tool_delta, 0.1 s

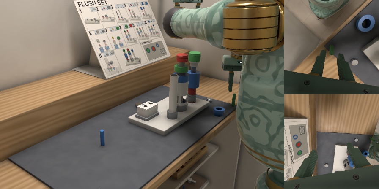R 183 184 1250, 0 100 0, 93 -1 -36, 68. L 352 400 1054, 0 100 0, -100 0 9, 27. Base. Camera 483, 0 38 93, 100 -1 0

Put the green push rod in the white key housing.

R500500500 L499500515500500500500 B500500500
